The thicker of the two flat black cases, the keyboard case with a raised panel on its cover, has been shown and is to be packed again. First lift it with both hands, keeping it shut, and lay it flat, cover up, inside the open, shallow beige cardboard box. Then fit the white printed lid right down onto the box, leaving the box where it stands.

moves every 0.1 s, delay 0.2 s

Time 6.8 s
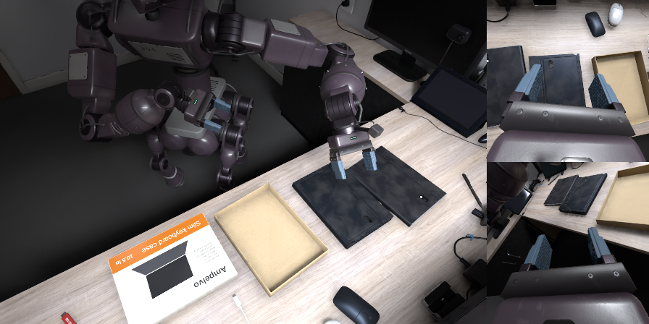C551 R490665420590534472462527412063e373691445 L578670371525568432406500465081e582651486

R534550488500501505500e524504506 L526545473510489505500
R528546489500501504500e521504506 L522542477508490504500
R521536492e516503506 L516533483505493503500
R514525495e511502505 L511523489
R508514497 L506512494501499500500
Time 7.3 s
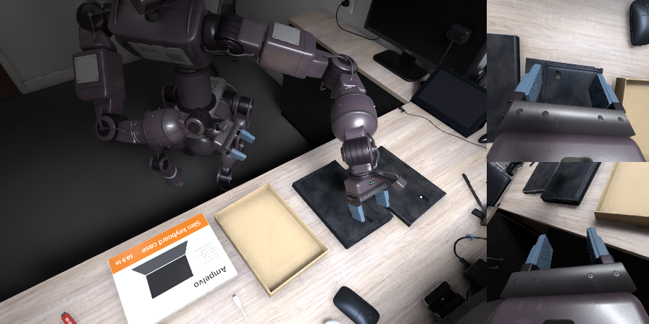C551 R506690414586541471459524412060e385693448 L590693358530581449414500449081e579651468

L502505498
L500500499500500500500
hold
L500500500
L502501495
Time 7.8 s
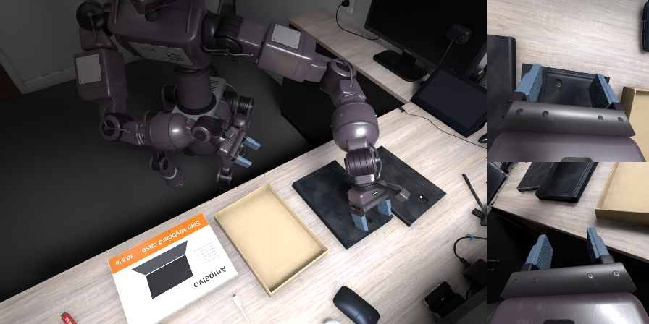C551 R508693414586541471459524412060e387693449 L591696356530581450415500448081e578652465

L507501488
L511504480
R500500499 L513509475
L511516479
L507523488
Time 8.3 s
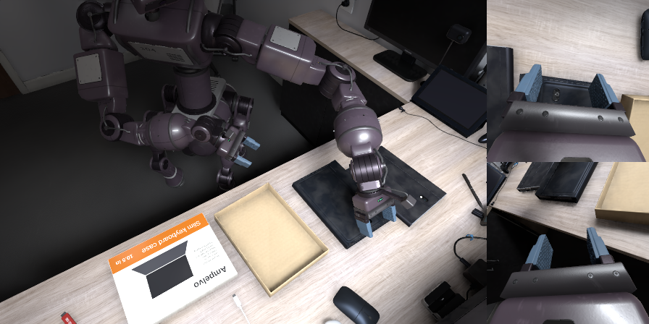C551 R508693413586541470459524412060e387693449 L595698349530581450415500448081e575653458

L503524497
L501518499
L499510502
L496504507
L494501513499498500500e505502514
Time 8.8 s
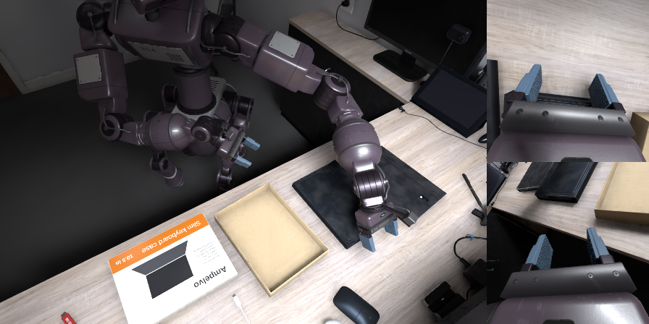C551 R508693413586541470459524412060e387693449 L597708346530581450415500448081e572658454

L493501519500495500500e506502518
L490502525500493500500
L487502529500493500500
L484502533500493501500
L482502536500492501500
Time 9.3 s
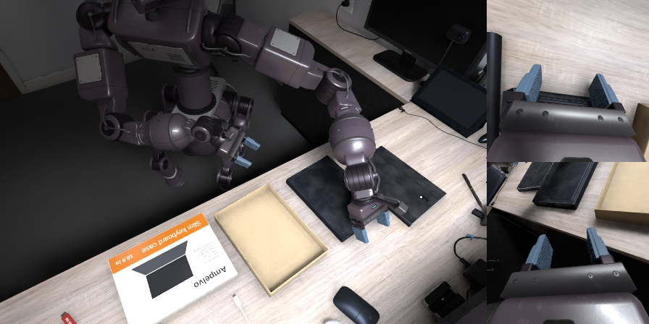C551 R508693413586541471459524412060e387693449 L592707356534581452419500441081e576658464

L479503536500492501500e505505530
L477503536500492500500e503507528
L477503534500493500500e502507526
L477503533500493501500
L479503529500494501500
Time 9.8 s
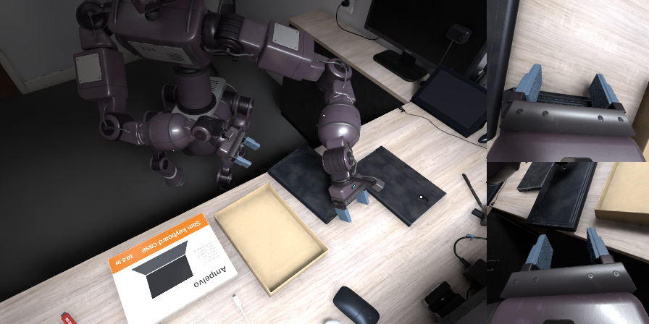C551 R508693413586541471459524412060e387693449 L582707374540580456427500432081e578659478

L482503524500495501500
L486503519500496501500
R500500500 L489504514500497501500
L493503509
L496503505
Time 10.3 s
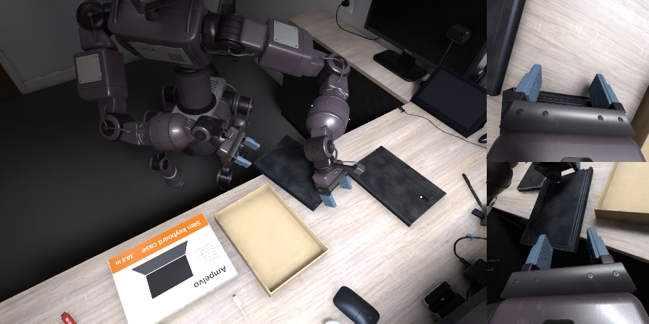C551 R508693413586541471459524412060e387693449 L574707385543581460432500427081e579660485

hold
hold
R502501499501501501500 L498491503500499502493
R505501499501501502497 L496478507500500504478e503493508
R508501498502501503500 L490468519501503510500e503492521
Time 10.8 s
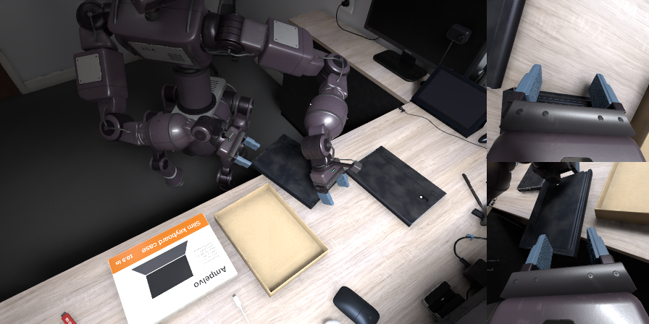C551 R508693413586541470459524412060e387693449 L573707386543581460432500426081e579660486

R509502497504501504500 L484469534503505516462e502493535
R510502498504501505500 L479476545503507521500e498498546
R509503498504501505496 L476485551504507523482e494503551
R509503497503501504500 L474490554505507524500
R510502496502501502500 L474491554505508524500
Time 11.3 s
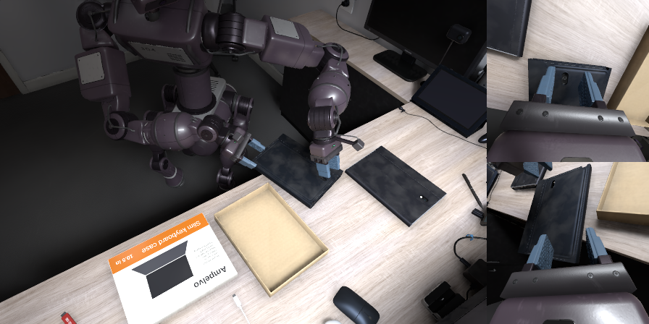C551 R513695412582549472455526415053e393690447 L565692404515591462429483432033e579658505

R510502497e509491497 L474495554504508524500
R510502498e507489494 L475502553504507523500
R509502497e506489493 L479515544503506520500
R508502498e505490494 L485525532503505516500
R506500498e503490494 L491526520502503509500
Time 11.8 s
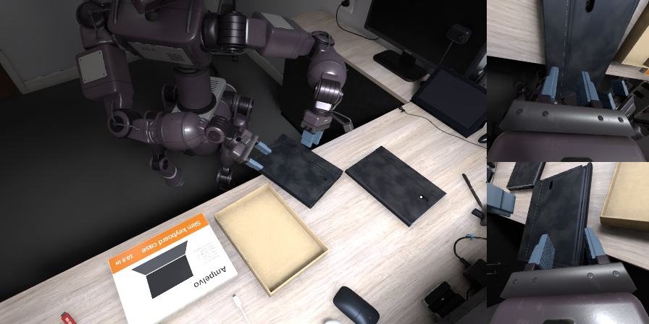C551 R518695410581551472454527416053e397686446 L553691429477592469431462438033e573660526

R504501499e502492494 L495520511501502504500
L497511505
L499504501
hold
hold
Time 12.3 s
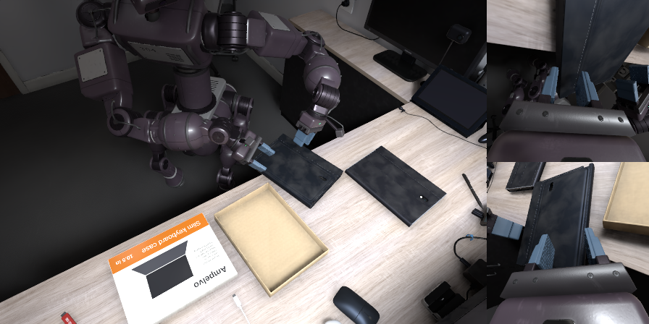C551 R520696410581551472453527416053e399682443 L550700437465589472433455440033e566665536

R498508500 L500506500
R497517501 L500512500501499499500
R497519501 L500514500
R500514501 L499512499
R502508502 L498508498
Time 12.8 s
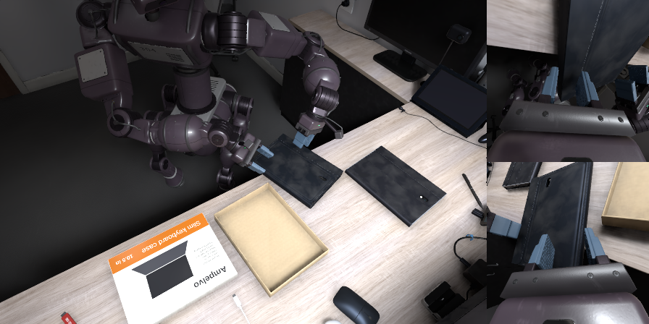C551 R519701410581551472454527416053e398685444 L550704437466590472433456439033e566666535

R504504504 L497505497
R505502505e504496499 L494504495
R507502505e505493496 L492504493
R509502506501499501500e506493496 L492504493
R510501507e507494497 L491503493
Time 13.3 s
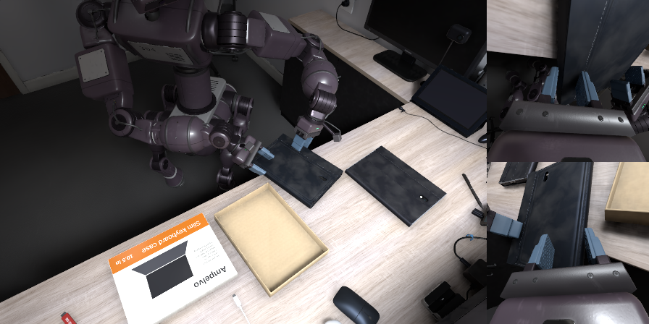C551 R520703411581551471453526416054e399684445 L548705435467590472434456439034e566667534

R510496507e506494497 L491499493
R509489507e505494497 L491491494
R509475507e505490495 L491477494
R509462509500497497500e505485493 L492464495
R508461506500498497500e505484492 L491463492
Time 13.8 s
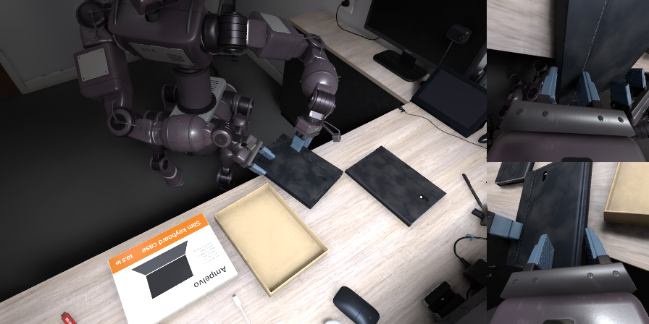C551 R520699410579554470451526417055e399681442 L548702435468591473434459437035e567665533

R505468500 L489469485498504502500
R499480486501499497500 L484480469498506502500
R494489473501501497500 L479490456497507503500e516506449
R491496465501502497500 L476496448497507503500e515508442
R490497463501502497500 L475497446497507502500e513505439
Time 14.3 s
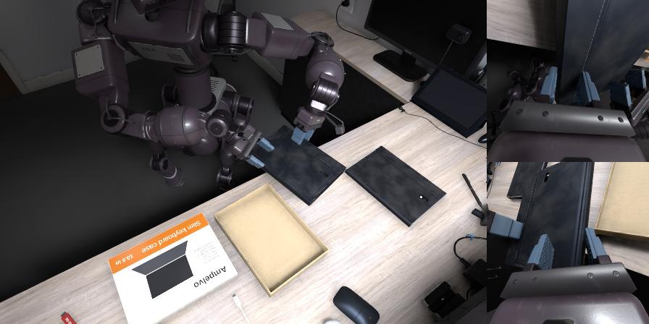C551 R516687402578554467448525418055e397674437 L545689425467591475432459440035e574661521

R490498463500502497500 L475497445498507502500
R490498463500502497500 L475498445498507502500
R491498464500502497500 L476498446497507502500
R491498463500502497500 L475496446497507502500
R492498462500502497500 L475496446497507503500
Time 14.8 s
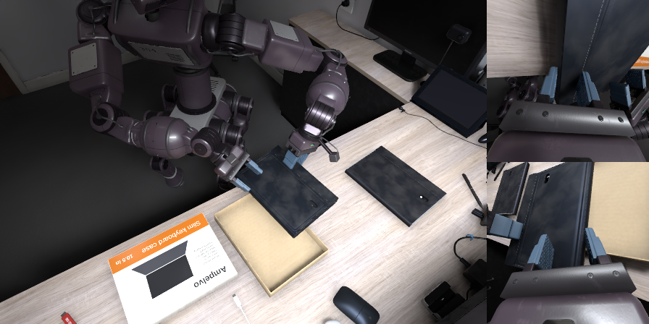C551 R505687379574554460441525423055e392669432 L536690399465591478427459446035e579660490

R492498463500502497500 L476497447497507503500
R495499470500501497500 L478498454497506502500
R498499476500500497500 L481498462497505502500
R502501484 L484501472
R505500491 L487502481
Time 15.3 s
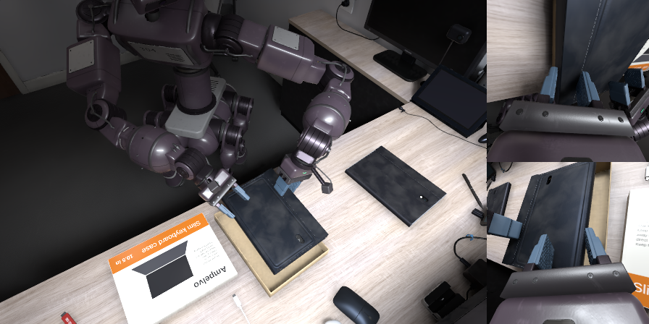C551 R496688359572553455436525427055e392664430 L528690378464591480423459451035e577656469

R508500499500498497500 L489501489
L492499495
hold
L494498498498502502500
hold
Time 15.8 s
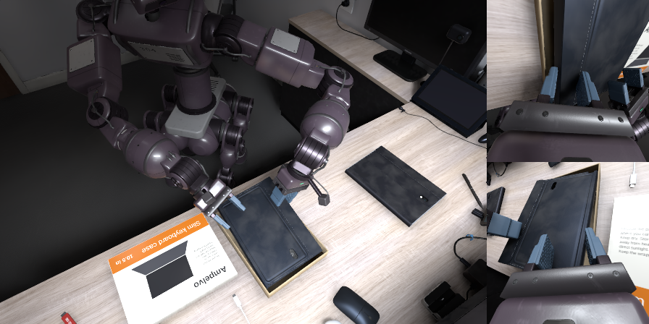C551 R496688355573552455437526427053e395662430 L524691371462590480423457453033e575656460

hold
hold
hold
hold
hold
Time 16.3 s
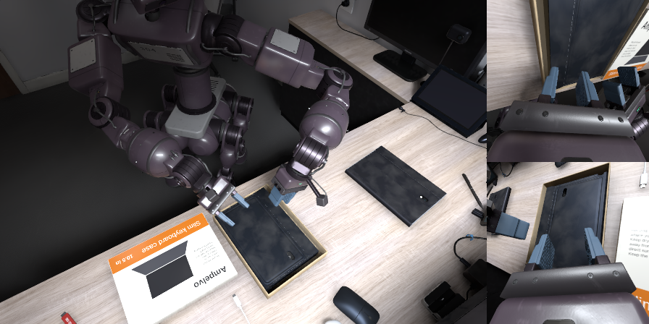C551 R497688356574551456437527427053e395662430 L524691371461590479423456455033e575656460

hold
R489497501 L507499493495496495503
R477495501500500500497 L515499485489492489505
R463494499e459504493 L524495475481488482500e503496504
R457492498 L531491468476485479509e502498503
R452492497 L533485464472486478500e500501502
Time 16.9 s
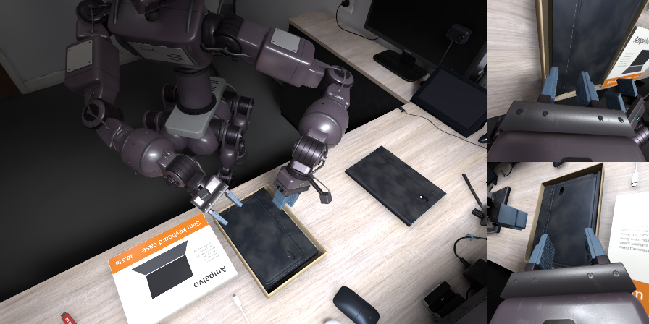C551 R488687356574551456437527427053e385664429 L530691365477590463421460453033e576655461

R452493497501501500500 L531481464470488477503e498506501
R461494496507506501500 L527476465468492477500e495514499
R471498496513513501500 L522474466468495477504e492522497
R480500495517518501500 L515471466468499477500
R482499496518520501497 L506467468468503477504
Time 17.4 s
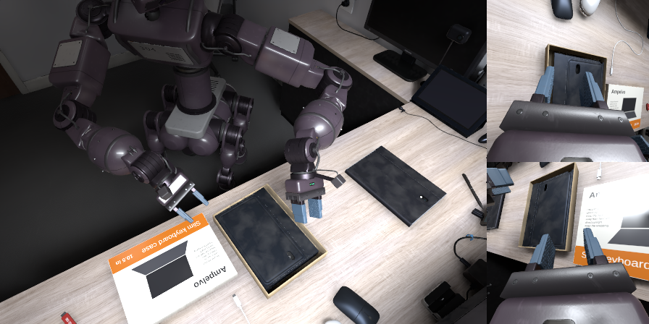C551 R467684354569556454431533436050e367664428 L544680347517558420416467458049e574660461

R485498497519521500500 L494467468468508478500
R486500497519522499500 L482472465470513479504
R487503497519522498500 L464482461474520483500e470538479
R486501497518521497500 L449491460479527487504
R487500498518521496500 L437501466486533491500
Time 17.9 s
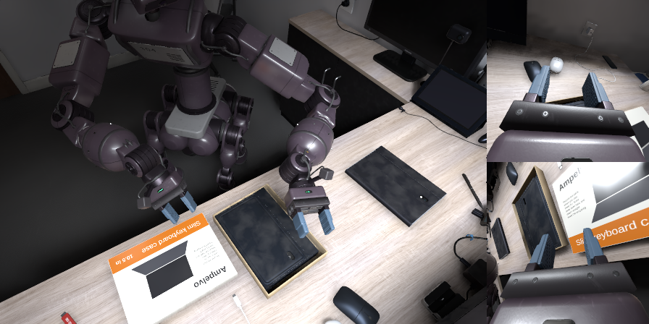C551 R459684353553570452415547475047e367663428 L540666331515506401403482484057e567671457

R488500498518521495500 L431508474492536492503
R490500498519520493500 L428513484498538492500
R489500498519519492500 L428516492503538492500
R490500498519519491500 L432518498507537490500
R490499498519518490500 L436519502511536488500
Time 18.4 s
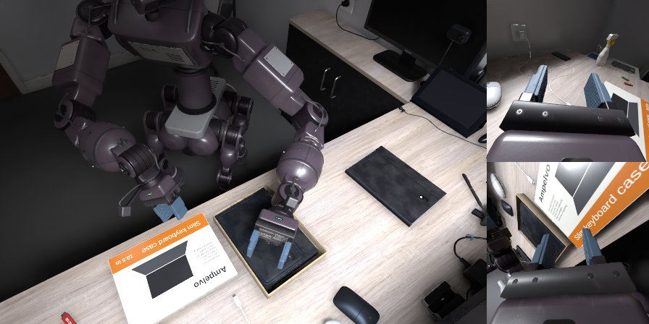C551 R452684352544581460422556529047e369663427 L503670317450492414414499551064e556674438

R491499498519517489500 L440520501515533486500e485457457
R491499499519516488500 L444519498519530485500e473468455
R492499499519514488500 L451516491522523483500e463475454
R492500498518512489500 L459512484523516481500e455477454
R490497498516510490500 L469505482522510479500e454477459
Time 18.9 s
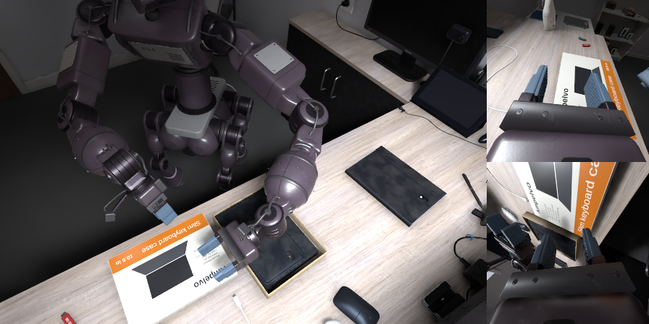C551 R448683351550582474449553568047e370665428 L472680317414528457454495588064e545656417

R487497499514508492500 L480501484521505478500e456474465
R490500498509505495500 L493501487517501481500
R500501497504502498500 L500499491512499486500
R506500498 L503499496507499492500
hold
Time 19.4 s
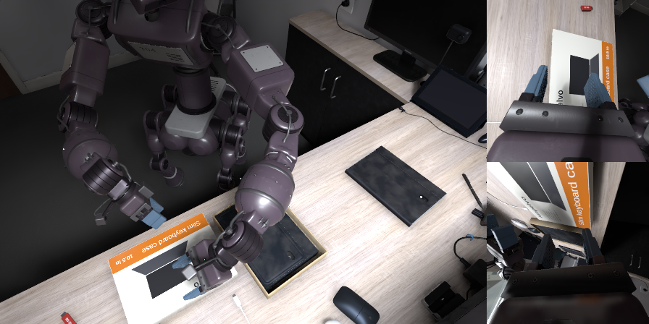C551 R443683350558580484464543583047e370665428 L463682310426564478458482589064e527646403

hold
L500500500
R501500500
hold
R500503500 L500503500
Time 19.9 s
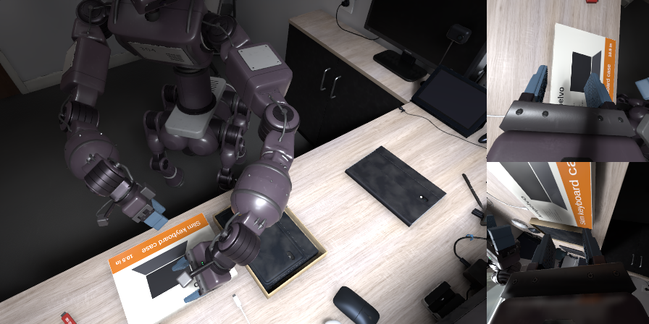C551 R445683350558580484464543583047e371664428 L463681309429568481457480588064e524644400

R500512500501500500500e493508496 L499514500501500500500e502513498
R500523500e485519490 L499527501502500500500e507527496
R499532500502501499500e481528486 L500536500502500499500e512536495
R500527499e481528486 L500528498e514534495
R500513500499500500500e484521485 L500511500e514528496
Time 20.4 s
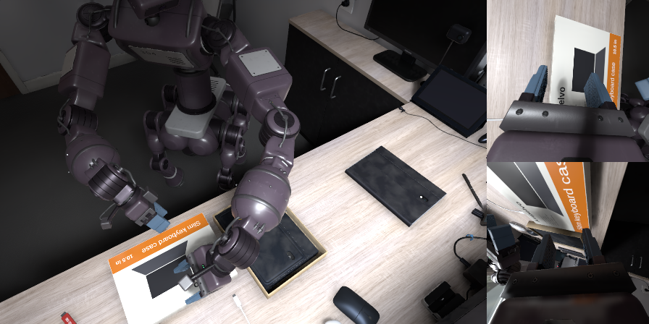C551 R445693350558580485465541584047e367672425 L463692309430569482457478587064e526653399

R500504501498499501500e487515486 L500501501498500501500e512523497
R500499499498499501500e490506490 L500497499498501501500e508514499
R500496499e495499495 L499494499e503504499
Re499495500 Le500498500
hold
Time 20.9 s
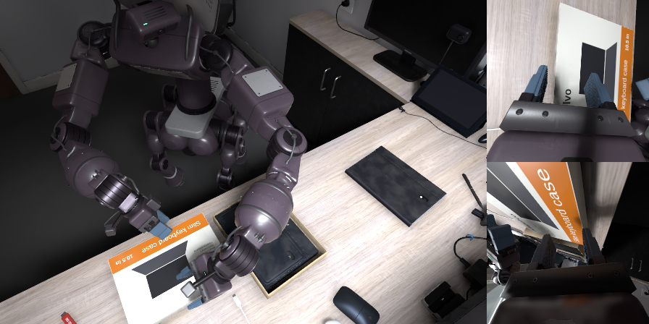C551 R445696349557580484464542583047e361679420 L463695309429568481457480588064e531663398

hold
R500513500 L497516502
R501516503501500499500 L496520506500499500500
R501519503 L497522505
R500517501 L500519500
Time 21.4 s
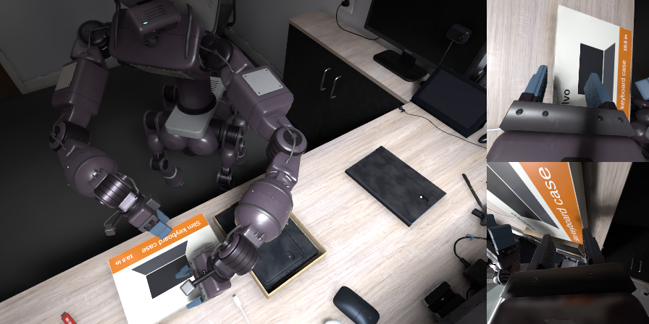C551 R445697350558580484464543583047e361678420 L463696310429568481457480588064e531663398

R499512500 L500513499
R500510499 L500510501
R501508497 L499508503
R502505496 L498508504
R503502494 L497508505
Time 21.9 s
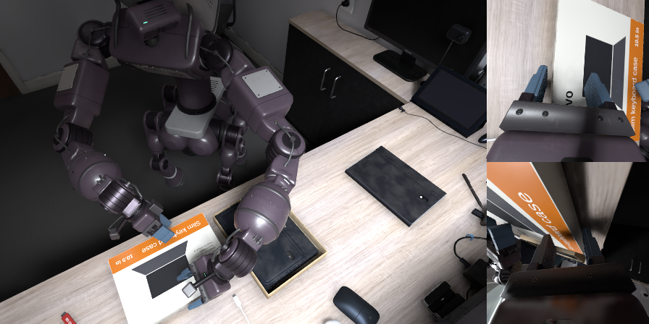C551 R445704351558580485464542583047e361682421 L462703311429568480456480588064e530667399

R504502494 L496508505
R504501494 L497507505
R503500495 L497507505
R503496496499501500497 L497502504
R503488496 L497495504
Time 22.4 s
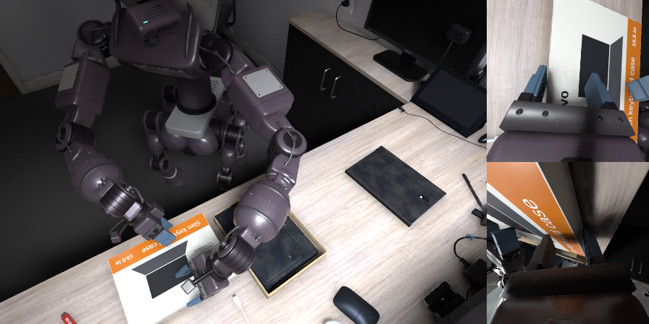C551 R446705349558580486464541584048e364680421 L461703313429567480456480588066e532667400

R503474496498500499500 L497481504
R503461497 L496467504
R503463498497497500500 L498467506500499500500
R505474499496494502500 L502478508501496500500
R510484500493491505500 L511488512501492500500
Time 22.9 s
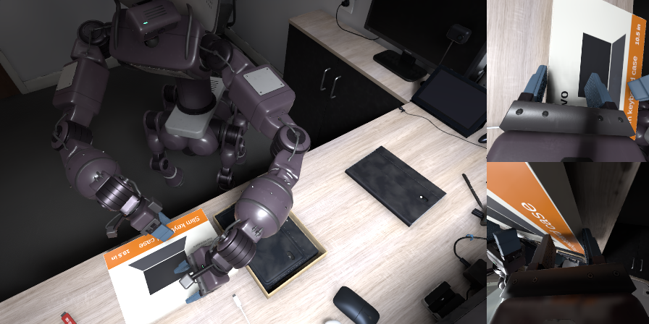C551 R446694349556581486463540584046e364674418 L462692313430568479455481587065e535662400

R514489502491488508500 L518491516500489500500
R516493503489486509500 L522496519500487501500
R517498503489485508500 L523501519501487501500
R516502502489484508500 L522504519501487501500
R516501502488484508500 L521502519501487500500
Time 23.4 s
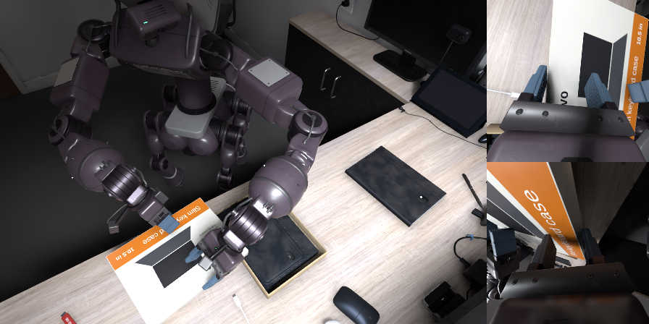C551 R450690350547587487443542571046e367668416 L472687318435568466439481577065e546656407

R516500502487484507500 L520501520501487500500
R516500502487485506500 L519501519501486501500
R516502500486487506500 L519503520501486502500
R517501499485489505500 L519502521501485502500
R517499498483492504500 L520501522501484501500
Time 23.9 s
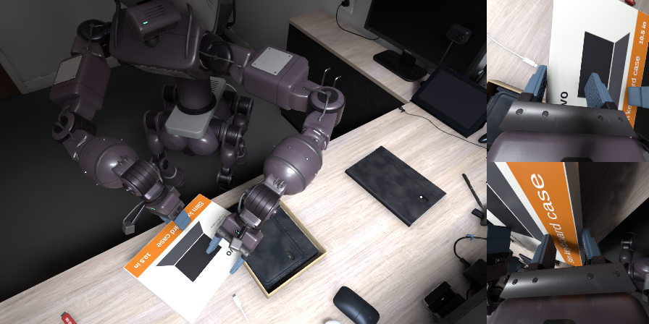C551 R456691351536591480420541543046e373664414 L487688327448568449420481557065e560642421

R518497498482494503500 L520501522501483501500
R517497497483492502500 L517502522501484502500
R517497498485488501500 L515502521501486502500
R518497498485485500500 L513501519501487502500
R518497499485485500500 L512501519501486502500
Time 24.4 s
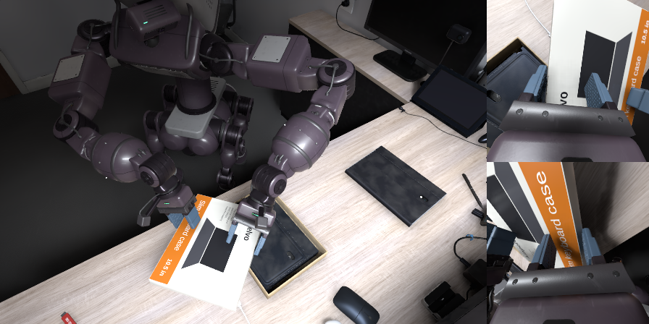C551 R462691350533586462411542519046e374662414 L500689336465568436407482531065e565626431

R519497499485485499500 L511501519501486502500
R519497499485485498500 L511500518501486503500
R520498500485485498500 L511500518500486503500
R521498500486485497500 L510500518500486503500
R522498500486484496500 L511501518500486502500
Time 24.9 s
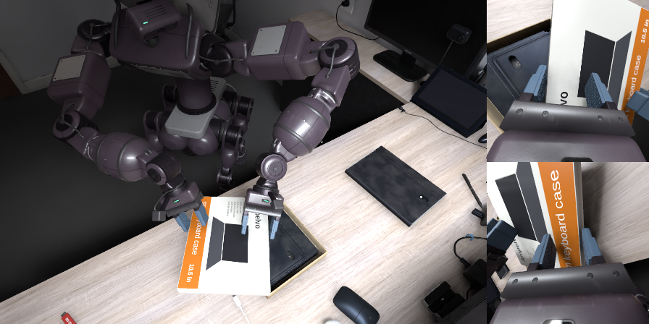C551 R468690349541578452409540488046e374663414 L508689344481568430402482508065e565617436

R522498500486484495500 L510501517500486503500
R523498501486484494500 L510501517500486503500
R524497501486484494500 L511500516500486503500
R525498502487484493500 L511500516500486502500
R526498502487484492500 L511500516500486502500
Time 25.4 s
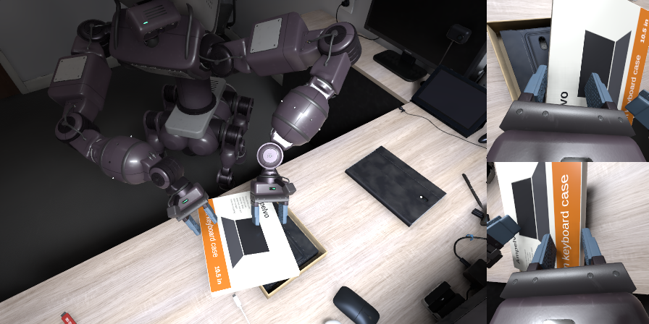C551 R476690348558563448419535453046e375665415 L518689353502568427404481480065e565608441

R527499502487485492500 L511501516500486503500
R528500502488485492500 L512501515499486503500
R527502504490486492500 L511502513499488502500
R523503504492488492500 L508504510499491502500
R520505505495492494500 L507506507500494502500
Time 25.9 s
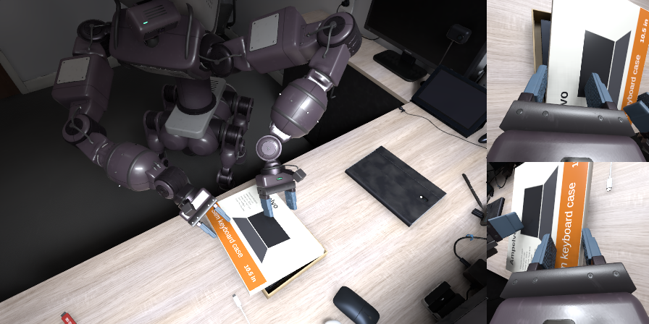C551 R487691346575546453437529428046e380668416 L526690361520568430412481457065e564604443

R518505506498495496500 L506506505499497502500
R514503507499497497500 L503503502499499502500
hold
hold
L496500498
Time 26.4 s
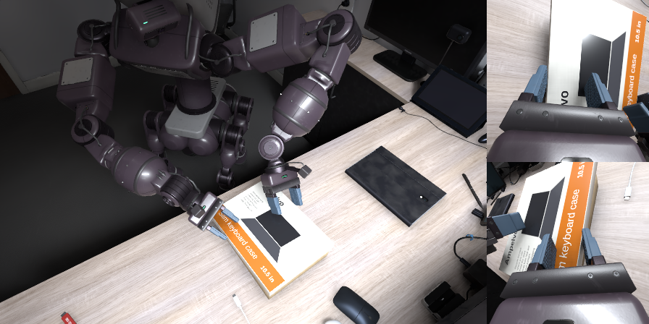C551 R491693347580540456444527422046e384669417 L530692364524569432415482451065e564603444

hold
Re505506503
Re506513506
Re508517508
R506499505e509518508
Re510518509
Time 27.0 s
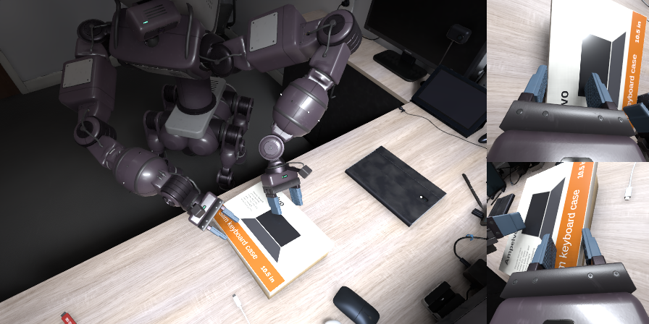C551 R491693347580540456444527422046e385673419 L530693364524569432415482451065e564603444

R506498504502499500500 L496498497500500503500
R507497504505499501500 L497498496503501505500
R507495503506499502500 L497498496504501505500
R508497504505499502500 L497499497504501505500
R507500504504499501500 L496501497502501505500
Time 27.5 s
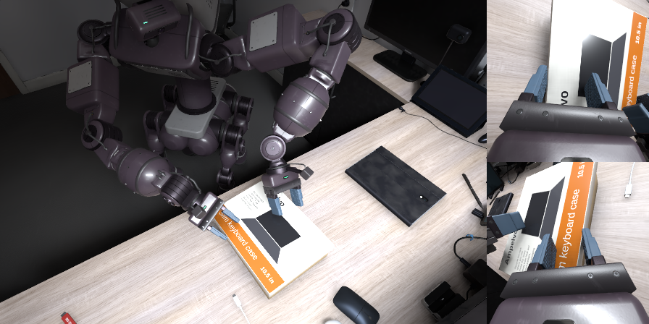C551 R492692347579545458442529424046e388675420 L531692364522572435415481450065e563602444

R507503504 L496503497
R506504504 L496505498500501502500
R506505505 L496506498
R506505505 L496506498
R506505504 L495505498
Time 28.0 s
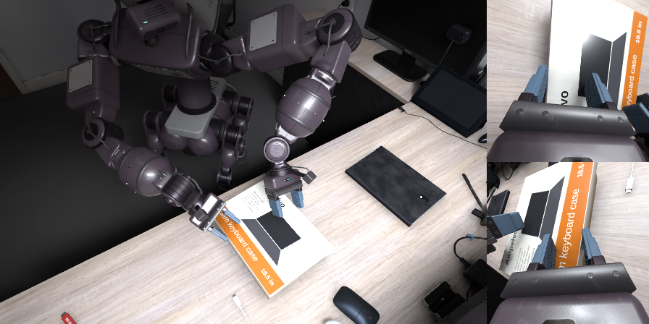C551 R492694347578548459441530425046e389675420 L531695363520575437415481450065e564603444

R507503504 L496503498
hold
hold
R506499505 L496500499
R506504505 L496504498
R506508505 L496509498
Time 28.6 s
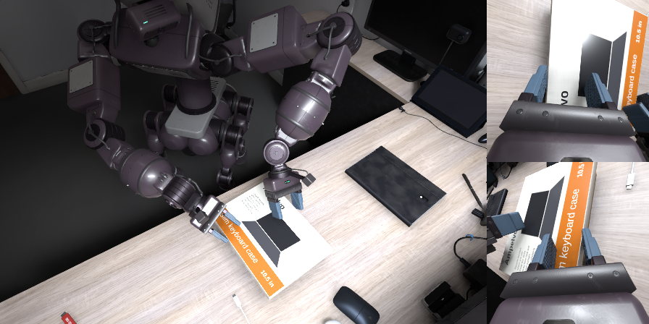C551 R492696346578548459441530425046e389676421 L531696363520575437415481450065e564604443

R506509504 L496510498
R506506504 L495507498
R506505504 L495504498
R506506505 L495505498
hold
